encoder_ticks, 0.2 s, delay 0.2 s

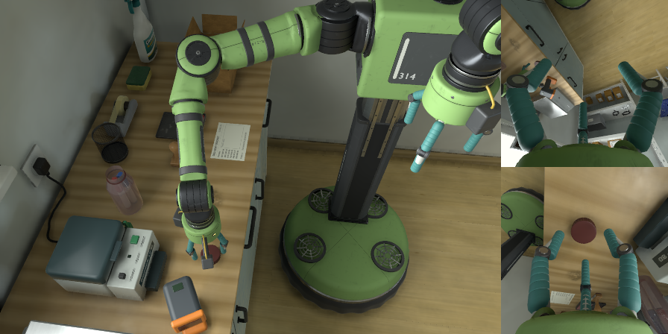R joints 91 70 -122 84 -86 59 -38, 439 -462 59, 0 0 -100, 77 -63 0, 68. L joints 126 2 -89 72 -56 101 -105, 409 -61 464, 0 0 -100, 0 100 0, 102. Torso joints 836. Camera 848 -281 965, -59 -10 -80, -13 99 -2
3079,2839,660,2998,1072,2716,1616,68,3481,2066,1030,2872,1414,3203,850,102,836

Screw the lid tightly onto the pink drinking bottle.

3004,2794,659,2941,1089,2647,1603,68,3481,2067,1031,2875,1414,3202,851,102,836
